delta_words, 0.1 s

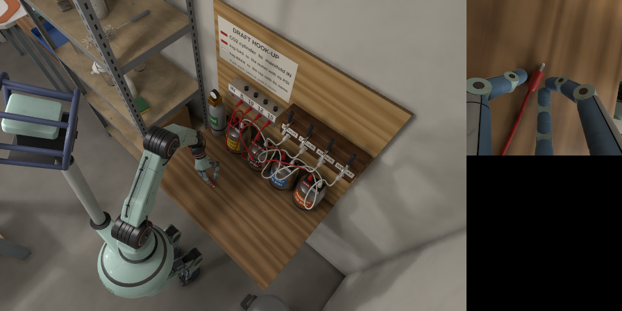R -124 1403 641, 25 84 -48, -85 -5 -53, 20, tips 0 -34 147, 8 5 147, -8 5 147. Base. Camera 1444, 0 87 49, 100 0 0

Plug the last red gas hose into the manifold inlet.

R left 3 down 5 near 2 open 1t500500500i501500500m500500500 B500500500
